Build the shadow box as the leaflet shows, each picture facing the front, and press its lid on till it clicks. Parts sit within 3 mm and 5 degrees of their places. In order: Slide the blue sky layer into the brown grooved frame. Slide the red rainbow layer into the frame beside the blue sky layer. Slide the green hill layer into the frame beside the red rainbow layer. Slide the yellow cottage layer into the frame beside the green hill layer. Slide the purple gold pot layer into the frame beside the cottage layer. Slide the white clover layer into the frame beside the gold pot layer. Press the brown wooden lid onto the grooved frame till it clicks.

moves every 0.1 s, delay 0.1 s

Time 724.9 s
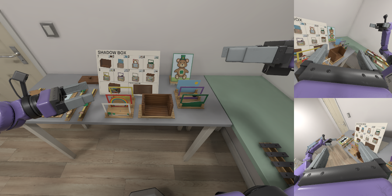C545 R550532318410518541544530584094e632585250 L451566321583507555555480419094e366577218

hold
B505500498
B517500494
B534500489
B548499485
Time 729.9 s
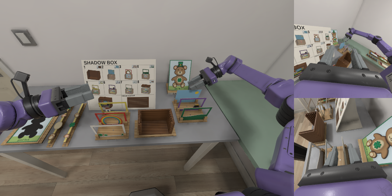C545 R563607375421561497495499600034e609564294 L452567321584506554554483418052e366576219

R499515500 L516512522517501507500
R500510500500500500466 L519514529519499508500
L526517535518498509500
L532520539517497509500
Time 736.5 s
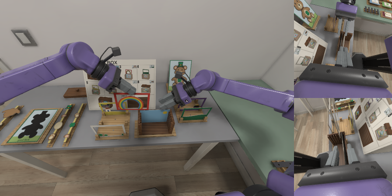C545 R519601335421562496495500600028e621561278 L491578332572570503504500400001e392551272

R570506507500500498500 L561502500
R570506506 L547502500
R569506506500499498500 L530501500501499501500
R567506506500499497500 L515501500
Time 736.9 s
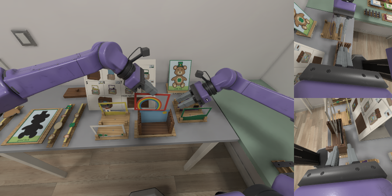C545 R541603338422563497496500600028e627569268 L511579332570572502504499400001e406547280

R558505506
R545504505
R529502503 L500500500
R515502501
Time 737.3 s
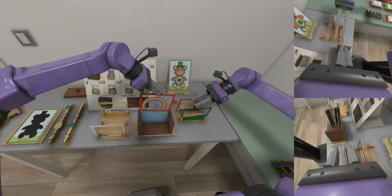C545 R560604339424565496495499600028e630574262 L515579332569572504505500400001e409547281

hold
R502500500
hold
hold
R500507500 L499504500
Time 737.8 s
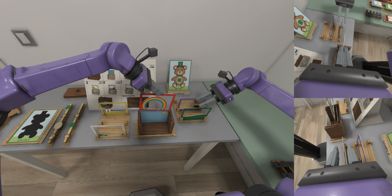C545 R565604340424565496495500600028e630574262 L515579332569572504505500400001e409547281

R500514500 L499508500500500499500e498501500
R500519499 L499512500
R500519500500501499500 L499512500
R500514500 L500510500500500499500
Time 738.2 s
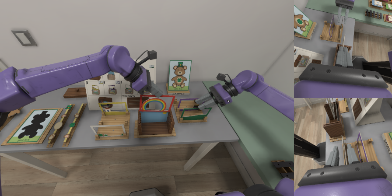C545 R565609340424565496495500600028e630575262 L515582332570572504505500400001e408547281

R500509500500501499472 L501507500500500499500
R500504500500500500500 L501505500500500498500
L499504500500500497500
L497505500500500496500
